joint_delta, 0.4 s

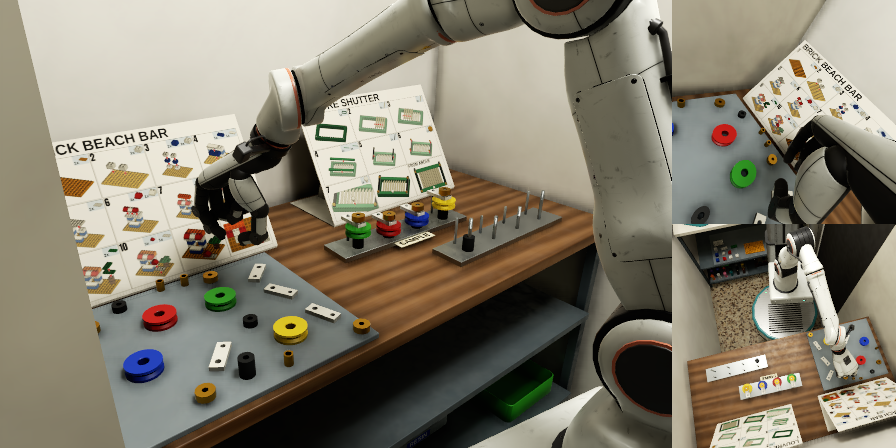R joints -19 17 100 8 32 -34, 658 262 928, 0 -1 -100, 84 54 -1, 16, tips 24 41 155, 25 93 157, 9 62 106, -14 57 94, -30 56 85. Torso joints 427. Base. Camera -155 471 1330, 81 -41 -41, -45 -89 -1

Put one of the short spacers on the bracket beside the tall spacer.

R457602356569599304501t500500500i500499500m500500500r500500500l500500500 B500500500
